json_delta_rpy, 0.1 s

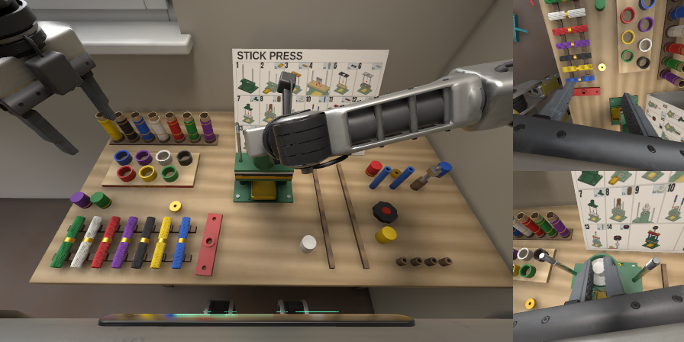R 439 -19 202, 70 18 -69, 25 -97 1, 16. L 350 261 310, 0 0 -100, 94 -34 0, 69. Base. Head 0 55. Camera 112 0 536, 57 0 -82, 0 -100 0

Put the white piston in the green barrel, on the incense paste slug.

{"right": {"grip": 0.28}}
